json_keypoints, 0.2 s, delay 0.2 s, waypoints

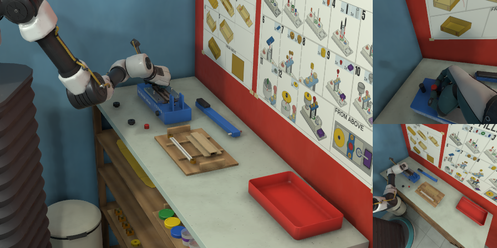R 590 -431 66, 61 33 -72, 49 -87 1, 3, tips 19 33 106, 18 58 108, 6 45 63, -10 43 56, -21 42 51. Base. Camera -1475 -768 859, 90 9 -42, 10 -99 0
{"arm": {"points": [517.0, -470.6, 152.6, 584.2, -421.0, 65.7, 595.6, -441.5, 66.0], "thumb": [18.9, 33.2, 106.5], "index": [18.5, 58.3, 107.8], "middle": [6.0, 45.0, 63.3], "ring": [-9.7, 42.6, 55.7], "little": [-21.4, 41.8, 50.7]}, "base": [0.0, 0.0, 0.000]}

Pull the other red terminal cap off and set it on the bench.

{"arm": {"points": [514.0, -472.0, 145.2, 584.1, -421.5, 61.3, 593.8, -438.9, 61.3], "thumb": [20.6, 55.5, 91.9], "index": [23.1, 36.5, 92.2], "middle": [6.0, 45.0, 63.2], "ring": [-10.2, 42.1, 56.1], "little": [-21.4, 41.1, 51.9]}, "base": [0.0, -0.2, 0.000]}
